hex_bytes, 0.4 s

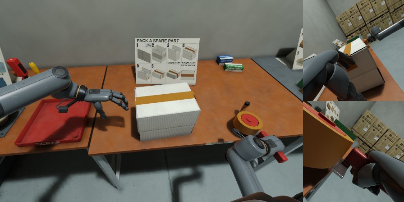R 523 604 287, 42 90 11, 87 -43 23, 0, tips 29 73 88, 26 69 119, 6 32 74, -12 26 68. L -157 459 383, 40 91 -6, -89 38 -25, 88, tips 17 6 123, 28 -99 125, 6 -99 125, -17 -99 121. Base. Head -14 46. Camera 1443, 0 72 70, 100 0 0

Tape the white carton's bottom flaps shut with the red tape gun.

8008008007F4806803FFF8008008008008008008008008008008008007688D9A21B4D730954142800800800800800800800800800800800800800800800800800
